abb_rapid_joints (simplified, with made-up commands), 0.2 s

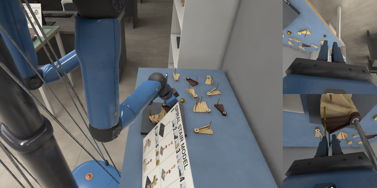R joints -2 -15 108 -19 -69 39, 438 -269 877, 42 -28 -86, 56 83 0, 16. L joints -10 -13 116 1 -71 -1, 464 148 934, 52 -10 -85, 18 98 0, 16. Torso joints 786. Base. Camera -225 -547 1544, 62 46 -64, 59 -81 -2
T_ROB_R: MoveAbsJ [-2.2,-14.5,107.6,-18.8,-68.7,39.2], v10, fine, tool0;
T_ROB_R: g_MoveTo 15.9;
T_ROB_L: MoveAbsJ [-9.7,-13.0,116.1,0.6,-71.4,-0.6], v10, fine, tool0;
T_ROB_L: g_MoveTo 15.9;
Set_torso [785.5];
Set_base [0.0,0.0,0.0];

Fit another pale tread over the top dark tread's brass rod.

T_ROB_R: MoveAbsJ [-2.3,-14.4,108.0,-18.9,-69.3,39.2], v20, fine, tool0;
Set_base [0.1,0.0,0.0];
